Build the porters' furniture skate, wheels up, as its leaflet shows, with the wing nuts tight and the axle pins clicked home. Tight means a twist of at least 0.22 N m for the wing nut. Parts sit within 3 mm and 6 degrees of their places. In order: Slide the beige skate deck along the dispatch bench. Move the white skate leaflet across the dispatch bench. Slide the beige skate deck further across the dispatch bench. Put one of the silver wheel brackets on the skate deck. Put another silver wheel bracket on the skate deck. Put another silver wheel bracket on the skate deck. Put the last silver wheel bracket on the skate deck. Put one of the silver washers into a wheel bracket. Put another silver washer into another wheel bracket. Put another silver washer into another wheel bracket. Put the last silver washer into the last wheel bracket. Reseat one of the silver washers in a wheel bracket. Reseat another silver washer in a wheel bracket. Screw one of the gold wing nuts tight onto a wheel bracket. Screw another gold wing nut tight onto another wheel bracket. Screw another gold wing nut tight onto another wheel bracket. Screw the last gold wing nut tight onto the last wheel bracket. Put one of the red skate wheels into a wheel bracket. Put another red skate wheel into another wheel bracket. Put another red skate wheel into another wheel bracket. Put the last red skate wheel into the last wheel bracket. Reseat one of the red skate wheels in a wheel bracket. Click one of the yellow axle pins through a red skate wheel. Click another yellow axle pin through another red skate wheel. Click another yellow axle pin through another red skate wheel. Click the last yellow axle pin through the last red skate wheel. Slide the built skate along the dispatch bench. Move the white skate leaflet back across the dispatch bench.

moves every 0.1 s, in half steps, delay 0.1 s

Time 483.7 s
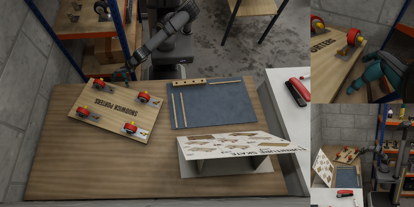C564 R435718389483585451408503538081t513489603i520589604m505589605e529646442

R486500432495494502500
R487500425492490503500
R487504409492486503500
R484506397490484502500t508499501i509497502
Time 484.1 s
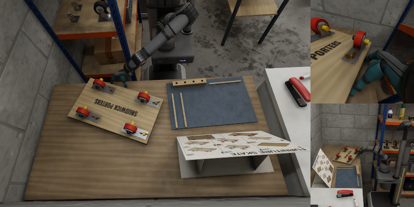C564 R433717383483584449407503537081t502491602i509593602m502590605e527648437

R485506386489482503500t513498501i513495503m502500500
R488508385489480503500t517497501i514492504m504499501
R493504401489482503500t516497500i511491504
R494502404489482503500t515497500i509490504
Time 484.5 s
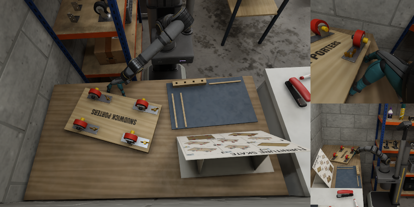C564 R431718370485582445405504531081t507491603i516594602m505590605e523650433

R493500401489482503500t515498499i509490504m500499500
R494500400489482503500t514498499i508489504
R496500401488482501500t513498499i508488504m499498500
R495500402488484501500t513499500i508488504
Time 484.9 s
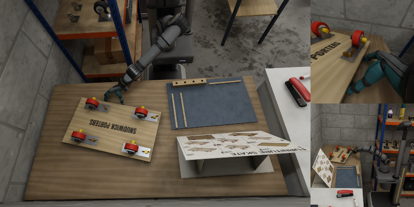C564 R429718358488580441403503524081t513489603i518592603m506591605e518654428

R497500403488484501500i508488504m499498501
R497500403488482501500i508487504
R498500406488482501500t509501500m499498501
R501500426t507501500
